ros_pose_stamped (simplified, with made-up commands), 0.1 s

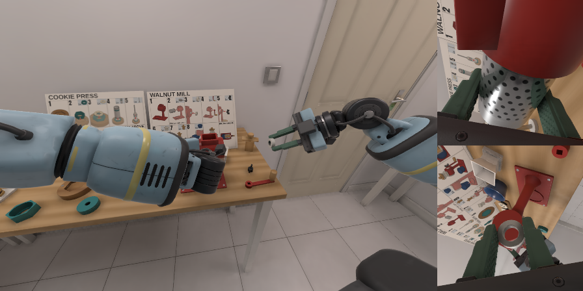R 508 -327 188, 53 62 -58, -80 15 -58, 29. L 620 -45 150, 93 17 -32, -33 7 -94, 58. Base. Camera 204 -30 434, 78 -28 -55, -34 -94 0
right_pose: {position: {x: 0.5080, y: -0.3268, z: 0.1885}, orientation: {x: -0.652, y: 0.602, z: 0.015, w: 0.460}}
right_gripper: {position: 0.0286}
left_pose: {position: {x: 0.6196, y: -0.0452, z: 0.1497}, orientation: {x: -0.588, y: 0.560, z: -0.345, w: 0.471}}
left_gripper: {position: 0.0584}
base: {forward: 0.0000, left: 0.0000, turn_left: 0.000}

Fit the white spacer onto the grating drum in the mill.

right_pose: {position: {x: 0.5081, y: -0.3265, z: 0.1887}, orientation: {x: -0.652, y: 0.602, z: 0.015, w: 0.460}}
right_gripper: {position: 0.0000}
left_pose: {position: {x: 0.6168, y: -0.0590, z: 0.1507}, orientation: {x: -0.589, y: 0.559, z: -0.346, w: 0.470}}
left_gripper: {position: 0.0487}
